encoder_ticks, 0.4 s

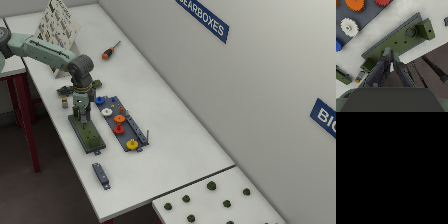R joints -37 104 80 117 -107 -93 -24, 609 -170 881, 0 0 -100, -85 -53 0, 4. Torso joints 592. Base. Camera -121 -1043 1921, 63 41 -66, 61 -78 9
1631,3228,2957,3381,834,994,1772,4,592,0,0,2048

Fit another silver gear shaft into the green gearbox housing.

1630,3216,2973,3393,856,1006,1766,0,592,0,0,2048
